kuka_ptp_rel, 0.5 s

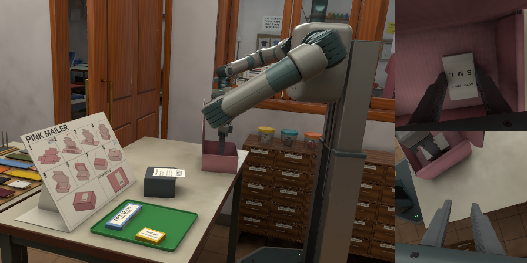R joints 54 80 -76 130 85 -62 -4, 393 -338 162, 0 34 -94, 77 -61 -22, 34. L joints 55 0 -96 98 55 -90 100, 389 -133 22, 0 0 -100, -1 -100 0, 49. Torso joints 813. Base. Camera 445 1449 535, 4 -97 -24, -100 -5 6

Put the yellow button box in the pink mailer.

L: PTP_REL {A1 1.38, A2 -0.03, A3 1.40, A4 2.23, A5 1.73, A6 -2.30, A7 1.10}
L: GRIP(64.1)
